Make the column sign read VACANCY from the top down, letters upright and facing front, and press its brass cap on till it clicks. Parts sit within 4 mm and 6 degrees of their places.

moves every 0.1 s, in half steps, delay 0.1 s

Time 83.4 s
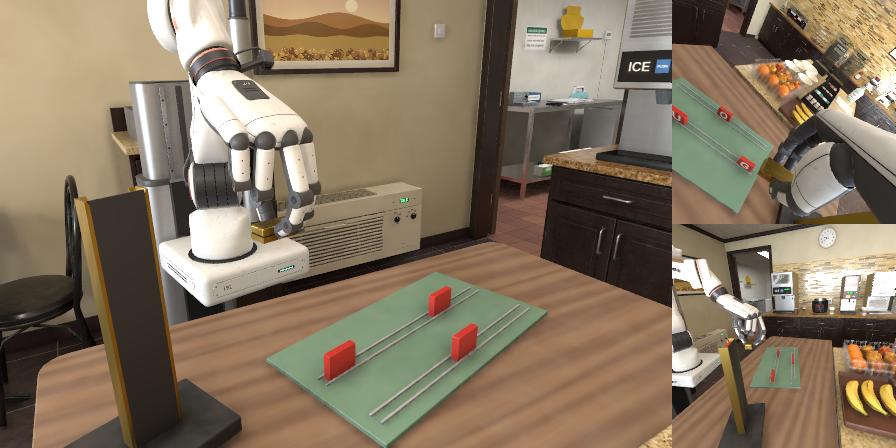C519 R481548397500600500573500432023t521546676i533590678m509589678r486561579l469560572e430478517

R454422451502496501500
R453424446
R451430445500498500500
R446436442499496502500
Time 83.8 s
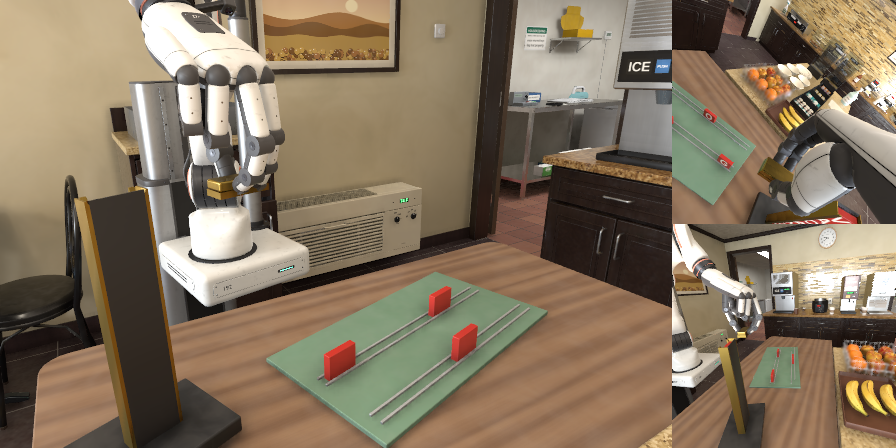C519 R470528385500600501575501434023t521546676i533590678m509589678r486561579l469560572e430480502

R442446437499496502500
R440458431500496500500
R437480429
R441504434500498500500
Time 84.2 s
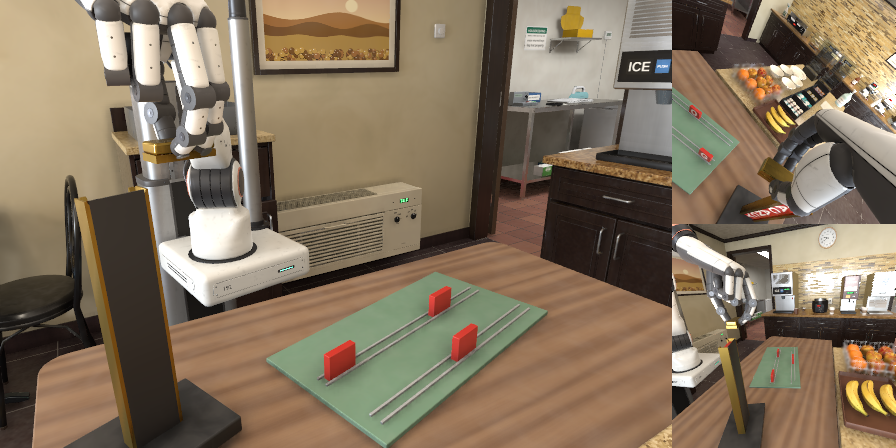C519 R457517370500600500577501436023t521546676i533590678m509589678r486561579l469560572e428488483

R452520447
R466526462
R483516481
R496504495499500502500
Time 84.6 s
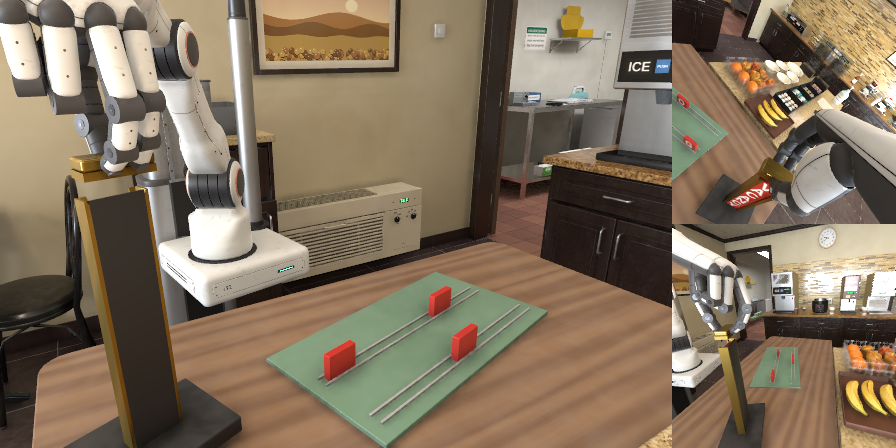C519 R449521360500600501577501437023t521546676i533590678m509589678r486561579l469560572e425494473

hold
R500498504
hold
R500502504
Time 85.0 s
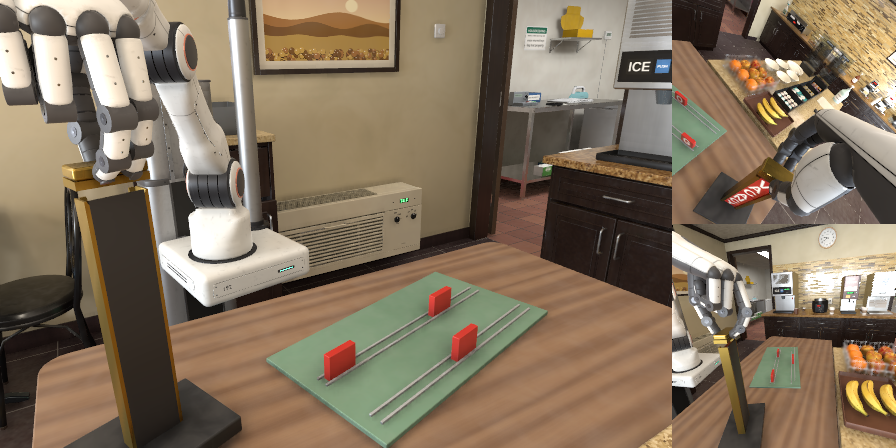C519 R448522359499600501577501437023t521546676i533590678m509589678r486561579l469560572e425494473

R502506505
R502508505499500497500
R500506504
R498508503
